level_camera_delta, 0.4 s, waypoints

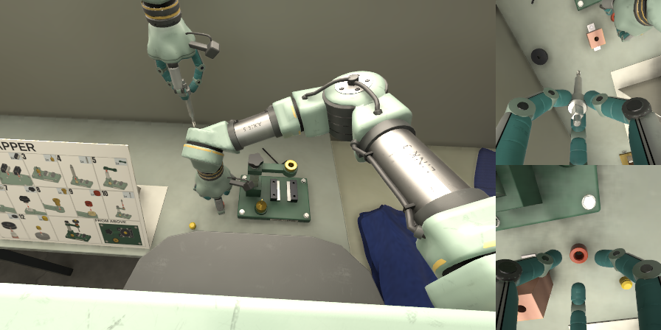R -83 601 286, 1 100 0, -69 1 -72, 44, tips 0 -30 147, 26 15 147, -26 15 147. L -144 344 435, 0 100 1, 11 1 -99, 16, tips 0 16 146, 15 -8 146, -13 -7 146. Base. Head 3 56. Camera 654, 0 83 55, 100 0 0

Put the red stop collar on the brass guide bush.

R500537499499500501501t500499500i501501500m500500500 L501500500500500500485t500488494i484511490m517509489
